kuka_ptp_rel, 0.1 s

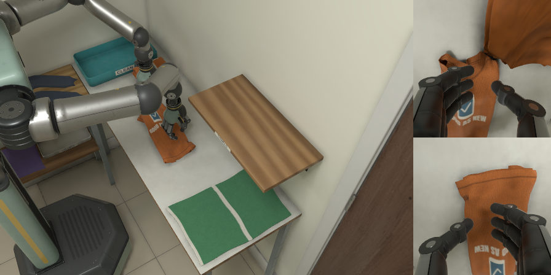R joints 87 11 -118 70 -64 4 -32, 589 -98 837, 2 -5 -100, -100 -5 -2, 26, tips 0 -22 145, 23 21 146, 0 21 146, -23 21 147. L joints 90 22 -122 79 -58 5 -27, 580 160 836, 1 -1 -100, 100 7 1, 26, tips 0 23 145, 23 -21 147, 0 -21 147, -23 -21 147. Torso joints 794. Base. Camera 175 -1086 2130, 30 54 -78, 88 -48 1

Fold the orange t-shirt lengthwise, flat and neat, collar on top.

R: PTP_REL {A1 -0.27, A2 -0.29, A3 -0.17, A4 -0.92, A5 0.20, A6 0.23, A7 -0.49}
R: GRIP(26.1)
L: PTP_REL {A1 -0.39, A2 -0.29, A3 -0.18, A4 -0.93, A5 0.30, A6 0.20, A7 -0.46}
L: GRIP(26.6)
